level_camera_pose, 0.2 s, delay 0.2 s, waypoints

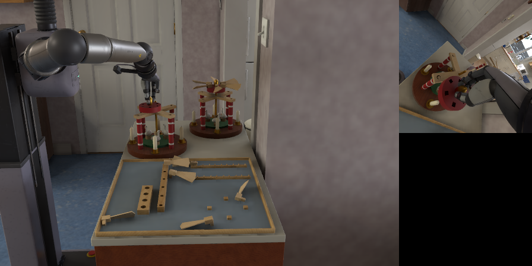R -174 386 1350, 0 100 0, 18 0 98, 11, tips 13 26 104, 20 49 105, 5 50 105, -8 36 47. Base. Camera 598, 0 35 94, 100 1 0
R457596587500600500518500598011t500500500i500500500m500500500r500500500 B500500500

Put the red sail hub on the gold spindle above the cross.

R459591607500600502526498597000t502516494i498491497m500492497r500499501
